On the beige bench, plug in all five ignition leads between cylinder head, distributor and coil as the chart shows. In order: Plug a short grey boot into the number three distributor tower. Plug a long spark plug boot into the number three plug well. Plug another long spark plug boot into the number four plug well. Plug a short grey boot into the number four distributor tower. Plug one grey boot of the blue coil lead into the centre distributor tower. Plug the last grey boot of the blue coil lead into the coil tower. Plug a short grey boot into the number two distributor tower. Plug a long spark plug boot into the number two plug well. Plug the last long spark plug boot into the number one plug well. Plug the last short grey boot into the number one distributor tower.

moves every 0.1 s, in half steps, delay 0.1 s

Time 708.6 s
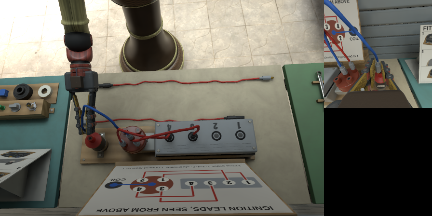C570 R424670295503538408400501498017e436565426

hold
hold
hold
hold
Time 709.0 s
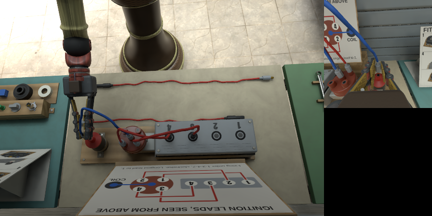C570 R424671294502538407400500498017e436565426

hold
R503504503
R503512503
R503516505
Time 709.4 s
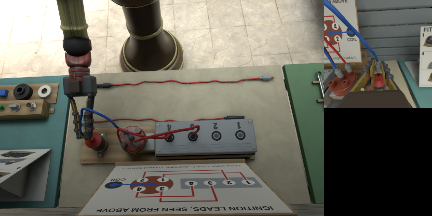C570 R424672294502538408400500498017e436567425

R503516505
R501516504
R501520502
R501524502
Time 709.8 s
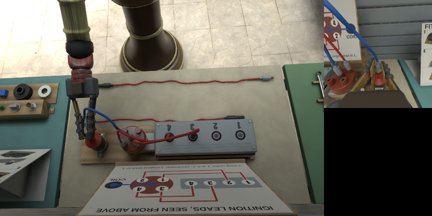C570 R424675294502537407400500498017e435570424

R501524502
R501524502
hold
R501508504
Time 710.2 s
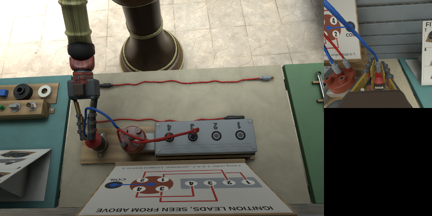C570 R424677294502536407400500498017e435571423

R501502504
R501496504
R501492504
R501490504
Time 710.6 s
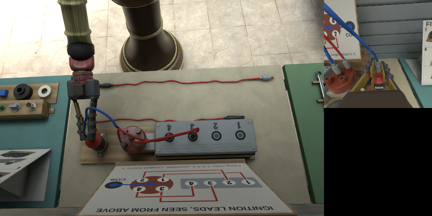C570 R424677294502538407400501498017e435570424

hold
hold
R501494504
R501496504500500500510
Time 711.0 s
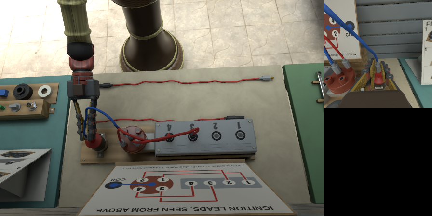C570 R424677294502538407400500498017e435570424

hold
hold
hold
hold
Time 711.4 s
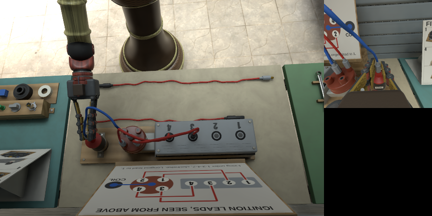C570 R424677294502538407400501498024e435570424

hold
R502496507
R500492525502502499500
R496488540508502502500
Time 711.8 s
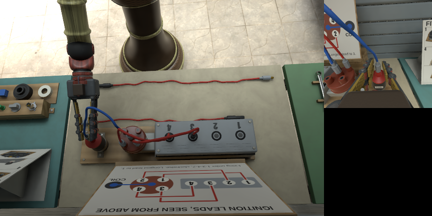C570 R424677295502538408400501498027e435568425

R494490542516500512500
R491496535521496522500
R489500526524494527500
R487502526526494527500
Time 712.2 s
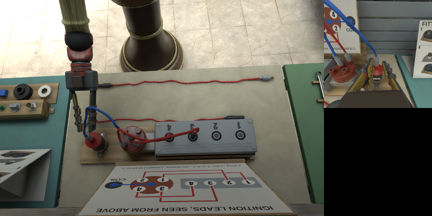C570 R422676302498549413401490496027e436560429

R485498525526492527500
R485496527526492527500
R481494526527490525500
R481494526527488523500
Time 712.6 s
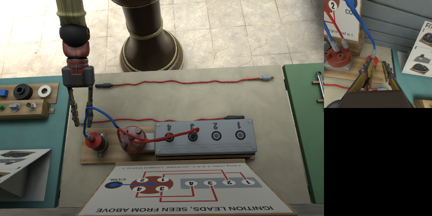C570 R418677307492564423405472487027e437555431

R477498525530488522500
R476500521530486520500
R479506517527484515500
R484514515526484513500
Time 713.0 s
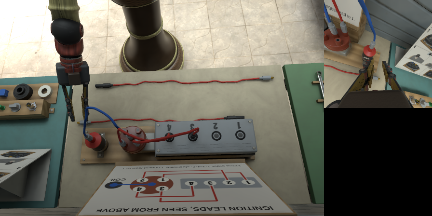C570 R414677312488577437413462470027e436548426

R487520511524482512500
R491518510522478512500
R493516511522476512500
R494516509522472512500
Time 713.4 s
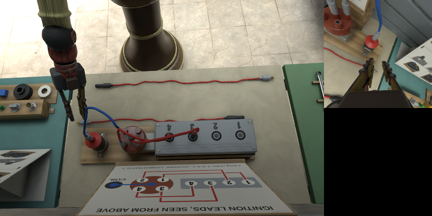C570 R411682314489586450422461451027e433544416

R494516507522470512500
R497518505520470511500
R497520505520470511500
R497520505520470509500
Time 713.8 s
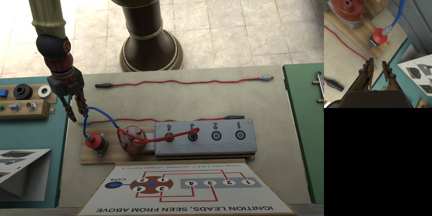C570 R410687314491592461439464429027e431548412

R497518505520470509500
R497518505520470509500
R499520506519470507500
R499520506519468505500
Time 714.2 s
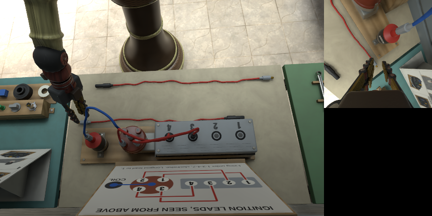C570 R409692315491596474460473413027e431555408

R499518506519468505500
R499518504519468505500
R499518504519470505500
R499520504519472505500
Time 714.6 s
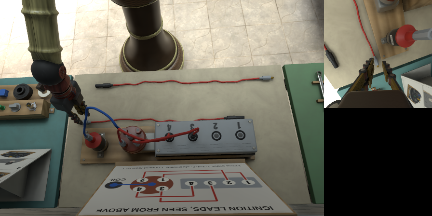C570 R408697315493599487483486402027e430563404

R499524504518474502500
R499528504514478501500
R499524506510484500500
R501510504504492501500
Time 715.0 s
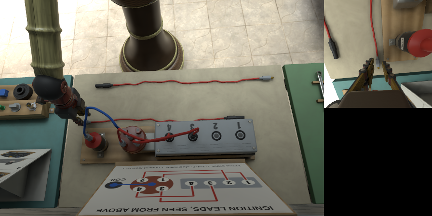C570 R408703316492600499501499400027e430573400

hold
hold
R501496504
hold
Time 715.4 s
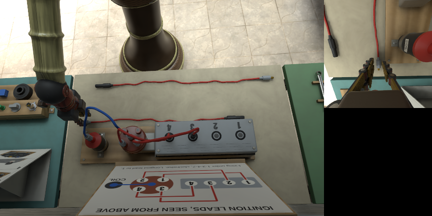C570 R408704316492600500503500400027e430573400

hold
R499504504
R497514505500502500500
R497524505
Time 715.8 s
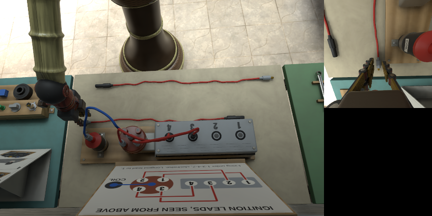C570 R407706316492600500503500400027e430575400

R497528503500502502500
R499524504
R499516504
R501506504
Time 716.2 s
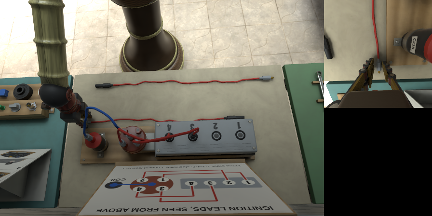C570 R406712316491600500502500400027e430580399

hold
hold
R501496502500500500473
hold
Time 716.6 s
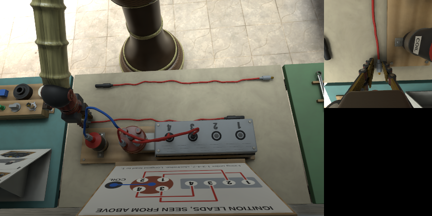C570 R406713316491600500502500400027e430580399

hold
hold
hold
hold
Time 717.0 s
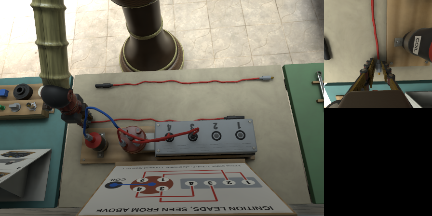C570 R406713316491600500502500400017e430580399

hold
hold
R501492502
R505478505498500500500
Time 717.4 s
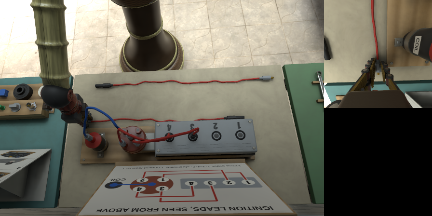C570 R406713316491600500502500400017e430580399

R510462509496504499500
R515456508488512499500
R517462508482520500500
R520466509480526497500
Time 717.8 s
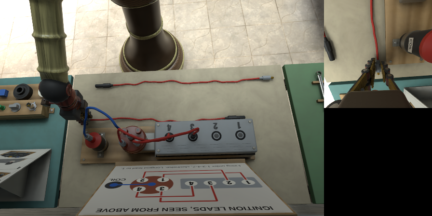C570 R408706317491599494495494400017e431569402

R523468508479528495500
R523468508477528494500
R525470508477528492500
R525468508479528493500
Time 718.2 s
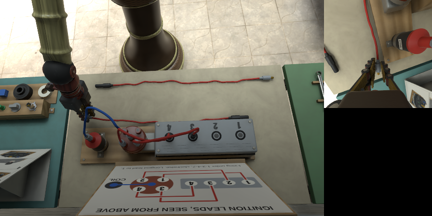C570 R413700318492597479474478406017e433557407

R525470508479526493500
R528470505478526490500
R528472505476528490500
R528472505476526490500
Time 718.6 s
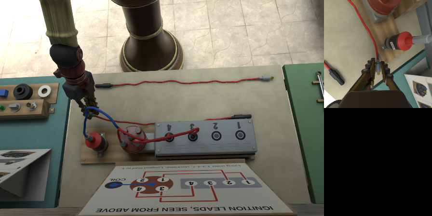C570 R418695319493594466457467416017e435551411

R528472505476524488500
R531470501476524488500
R531470499476524488500e518488509
R531472499474522487500e517492508
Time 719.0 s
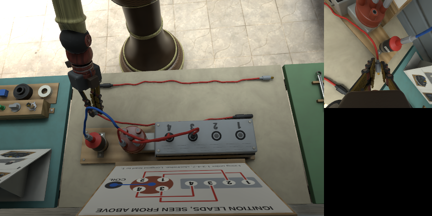C570 R425689319492586450437457436017e439544416

R532472498473520485500e517496508
R533472498471518485500
R532470496471518483500
R530472495473516483500
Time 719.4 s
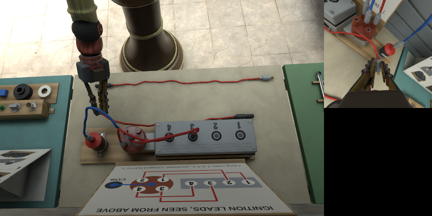C570 R431684318493575434423454456017e443542419

R531472493474514481500
R531474491472514481500
R531476491472514479500
R530476489470512478500
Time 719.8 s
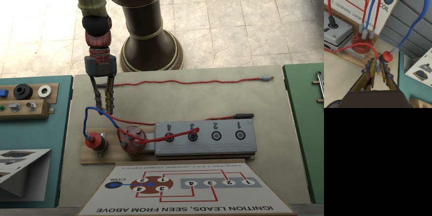C570 R438679316494562421413459474017e446544420

R530476487470510478500
R528478486473508477500
R528478486473508477500
R527480484471508476500
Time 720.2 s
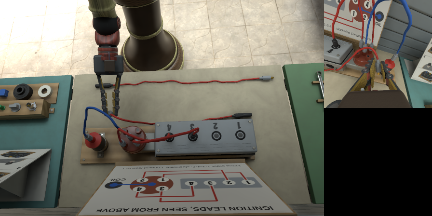C570 R444674313497545411405471488017e448549419

R525482482471506476500
R524484479471504476500
R522484479471502476500
R519490482473502477500
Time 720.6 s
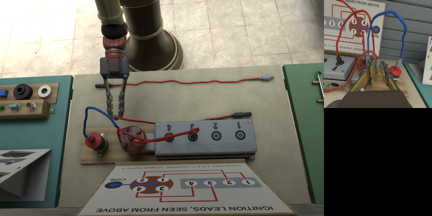C570 R450671308500526404401487497017e450558416

R515492481476502480500
R512496478481500485500
R508502477487500493500
R503502486493500496500
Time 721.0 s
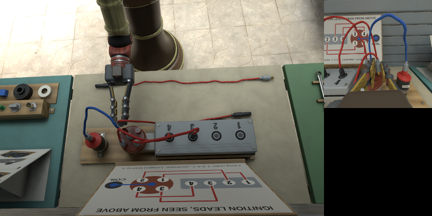C570 R453671303502511401400499498017e451568413

hold
hold
hold
hold
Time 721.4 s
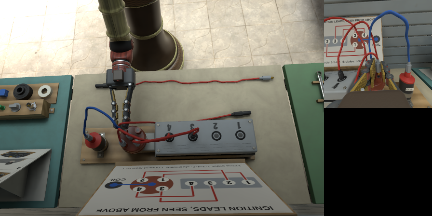C570 R453672302502509400400500498017e451569413

hold
hold
hold
hold
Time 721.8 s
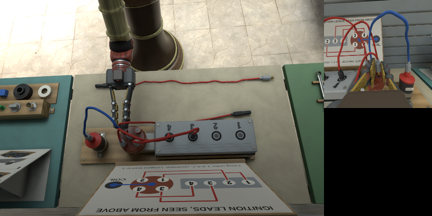C570 R453672302502509400400500498017e451569413

hold
hold
R502504500496500499500
R502512500495500497500
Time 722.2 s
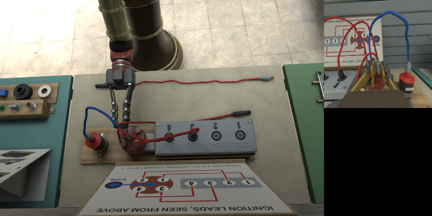C570 R453672302502509400400500498017e451570412

R501518502
R500516502
R500516502
R501520502
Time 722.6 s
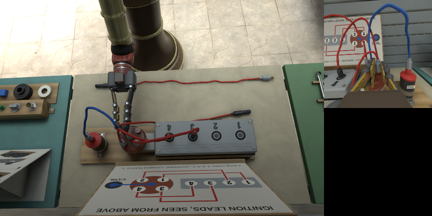C570 R453676302502506400400502498017e451575411

R501524502
R501524502
R501524502
R501516502
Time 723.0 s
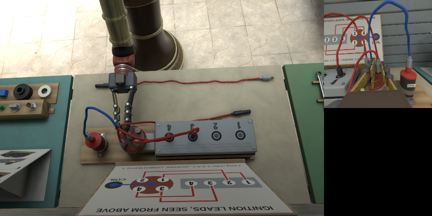C570 R453678302502505400400502498017e452579410

R501506502
R501500502
R501494504
R501490504
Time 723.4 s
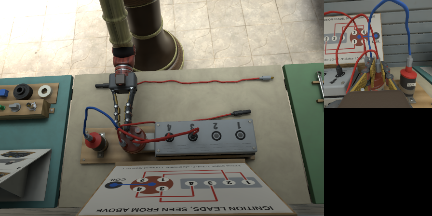C570 R453678301502506400400501498017e452577411

hold
R501490504
hold
hold
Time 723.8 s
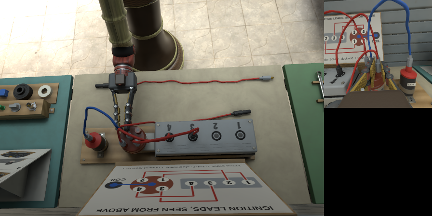C570 R453678301502507400400502498017e451576411

R501492504
R501496504498500501510
hold
R501496504500500500500
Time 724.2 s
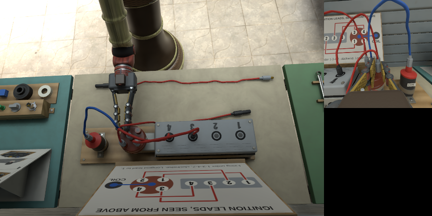C570 R453678301502506400400501498017e451577411

hold
hold
hold
R501500504
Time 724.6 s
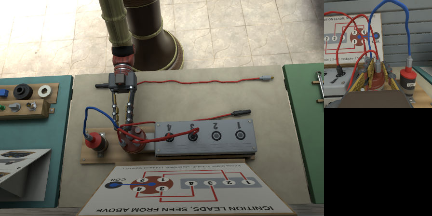C570 R453678302502507400400501498027e451576411

R505498522506500500500
R510496542513500497500
R518494550519500490500
R525498549525500483500
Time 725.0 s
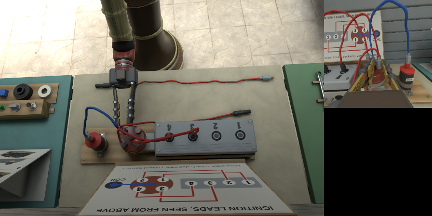C570 R455678308503515401400505498027e453569413

R530502545528500478500
R535504542529502476500
R540504539529504476500
R544504538529504476500
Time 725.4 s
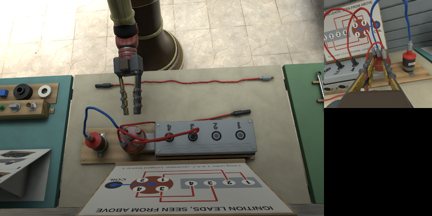C570 R462679317505535406402521502027e456557417

R546504538529504476500
R549504537529504476500
R553504534529506476500
R556506530531508477500
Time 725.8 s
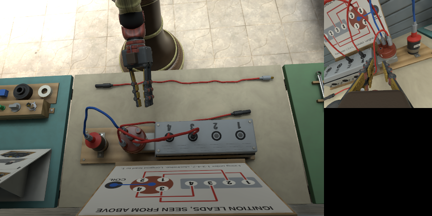C570 R473681325510552415408537512027e461547421

R559506527530508479500
R562506526528508478500
R566506525528510478500
R567508521530512481500
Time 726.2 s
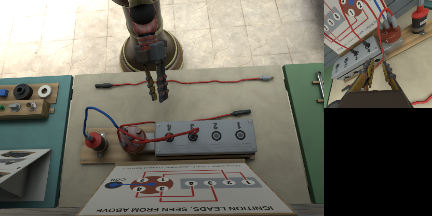C570 R486684331514568428416547528027e468541424

R568508517530514481500
R570508515529516483500
R571508512529516484500
R572510510529516484500
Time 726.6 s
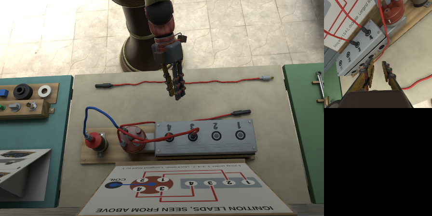C570 R502686334516580442427549548027e476540424

R565508504526518486500
R559508502521518489500
R551504500516514492500
R537502499514510495500
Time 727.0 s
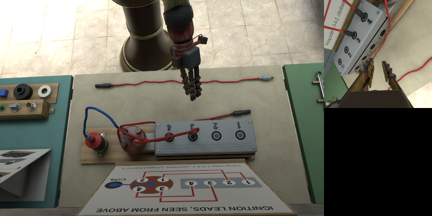C570 R515689334516587454438545564027e483541421

R525500498509508496500
R523500499507506498500
R520498501505506497500
R516498502504506499500
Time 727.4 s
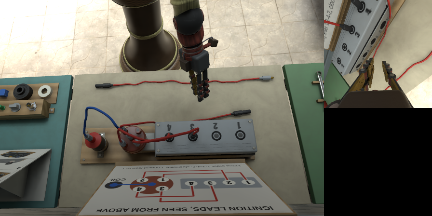C570 R521689333516590459442542570027e487541419

R514502501506506500500
R516502500507508498500
R534504494512514495500
R558510492518522494500
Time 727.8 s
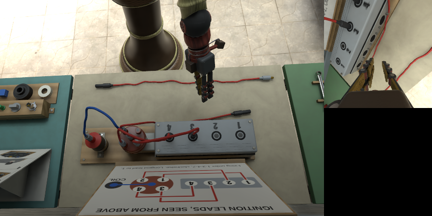C570 R526691333515592464448539577027e490544418

R571516487522526495500
R572516483522528495500
R569518480520530495500
R565518477520530495500
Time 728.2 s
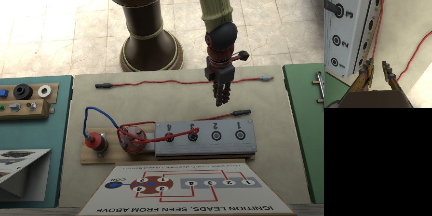C570 R542695329512597477467526591027e499556414

R557520479517528496500
R548522479515526498500
R537526482511520499500
R524526487505510497500
